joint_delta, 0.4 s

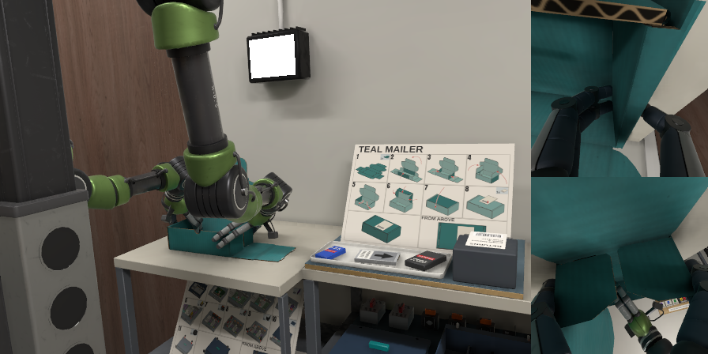R joints -11 7 78 40 -46 -167, 537 27 31, -13 73 -67, -99 -3 16, 126, tips 0 -90 136, 12 89 137, -12 91 136. L joints -12 2 92 -42 -84 -66, 555 205 27, 40 -3 -91, -5 100 -6, 15, tips 0 18 142, 12 -16 144, -12 -14 143. Torso joints 744. Base. Camera -515 -710 418, 85 50 -16, 50 -87 -6

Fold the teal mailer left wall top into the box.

R498499499499504501500t500502501i500499501m500498502 L526483521537530496485t500476490i500517495m500517495 B500500500
